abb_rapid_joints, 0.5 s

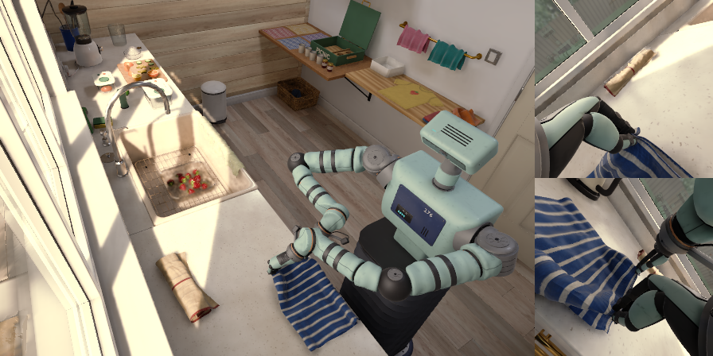R joints 51 57 -69 138 63 -115 123, 369 -171 976, 2 -10 -99, 100 0 2, 0, tips 12 31 104, 18 40 105, 3 41 104. L joints 85 4 -83 67 66 -76 113, 507 -170 985, 1 -17 -99, -100 7 -2, 0, tips 12 -28 105, 17 -39 104, 4 -39 104. Torso joints 338. Base. Camera 938 397 2063, -41 -62 -67, -86 51 6
T_ROB_R: MoveAbsJ [50.7,57.5,-68.6,138.1,63.2,-114.9,123.5], vmax, fine, tool0;
T_ROB_R: g_MoveTo 0.0;
T_ROB_R: Set_thumb [11.6,30.7,103.9];
T_ROB_R: Set_index [18.3,40.4,104.9];
T_ROB_R: Set_middle [2.9,41.2,104.4];
T_ROB_L: MoveAbsJ [85.4,4.2,-82.7,66.6,66.0,-75.7,112.9], vmax, fine, tool0;
T_ROB_L: g_MoveTo 0.0;
T_ROB_L: Set_thumb [11.6,-28.4,104.6];
T_ROB_L: Set_index [16.8,-39.1,104.4];
T_ROB_L: Set_middle [4.0,-39.3,104.3];
Set_torso [338.3];
Set_base [0.0,0.0,0.0];

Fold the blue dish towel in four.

T_ROB_R: MoveAbsJ [43.2,61.8,-68.9,134.6,44.7,-95.5,115.6], vmax, fine, tool0;
T_ROB_R: Set_thumb [15.2,50.1,95.9];
T_ROB_R: Set_index [15.8,26.8,98.0];
T_ROB_R: Set_middle [3.7,36.2,101.7];
T_ROB_L: MoveAbsJ [84.6,3.3,-83.2,65.3,64.8,-74.6,112.6], vmax, fine, tool0;
T_ROB_L: Set_thumb [15.4,-51.1,95.6];
T_ROB_L: Set_index [16.2,-26.3,98.5];
T_ROB_L: Set_middle [4.2,-34.5,101.4];
Set_base [-0.1,0.0,0.0];
